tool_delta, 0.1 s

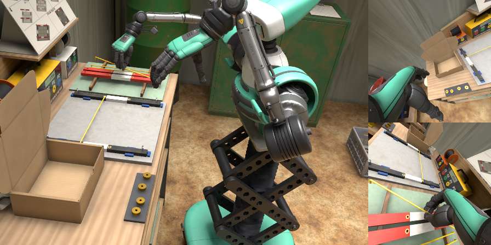R -199 752 1548, -5 100 -4, -58 -6 -81, 1, tips 15 39 124, 24 54 126, 6 56 125, -10 40 62, -22 40 56. L 27 433 846, 0 100 0, 98 0 18, 96, tips 15 12 123, 21 -106 124, 4 -106 125, -13 -107 122, -28 -104 102. Base. Camera 1701, 5 55 83, 100 -9 0

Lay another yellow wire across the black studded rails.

R522532502499499519499t501504499i500498499m500499499r500500500l500500500 L500500500 B500500500
